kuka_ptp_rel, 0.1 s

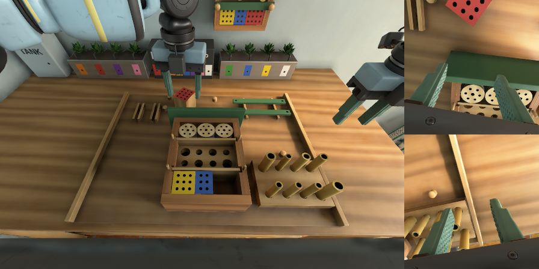R joints 132 66 -88 113 101 -100 49, 448 -341 165, 0 0 -100, -2 -100 0, 49. L joints 136 13 -101 76 111 -89 53, 552 49 155, -5 0 -100, -12 -99 0, 64. Torso joints 383. Base. Head 0 53. Camera 197 0 437, 60 0 -80, 0 -100 0

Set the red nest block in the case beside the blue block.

R: PTP_REL {A1 -0.01, A2 0.05, A3 0.00, A4 -0.01, A5 -0.01, A6 0.01, A7 -0.05}
L: PTP_REL {A1 -1.55, A2 -0.98, A3 0.34, A4 -3.93, A5 -1.99, A6 0.74, A7 -7.76}
